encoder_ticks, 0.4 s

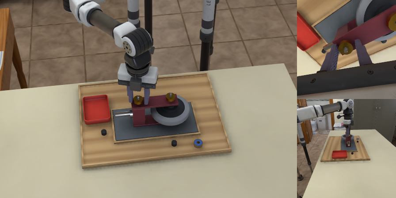R joints 47 95 -81 99 -84 98 -130, 755 19 130, 1 0 -100, -4 100 0, 37. Torso joints 602. Base. Camera 1763 281 1227, -67 -15 -73, -21 98 -1
2588,3128,1128,3171,1091,3165,567,37,602,0,0,2048

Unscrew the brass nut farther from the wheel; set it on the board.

2589,3141,1114,3169,1104,3151,1197,37,603,0,0,2048
